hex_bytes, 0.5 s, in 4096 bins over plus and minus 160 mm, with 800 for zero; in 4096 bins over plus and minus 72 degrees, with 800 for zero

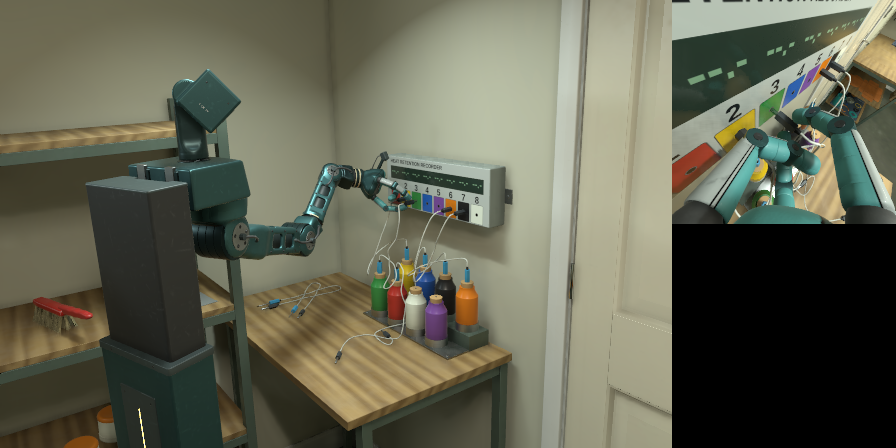R 195 368 1692, 83 42 -35, -49 27 -83, 30, tips 0 29 107, 18 10 153, -18 10 152. Base. Camera 755, -1 25 97, 100 5 0

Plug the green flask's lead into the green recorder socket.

8068C57D4800800800CC3800800800800800800800800800800800800
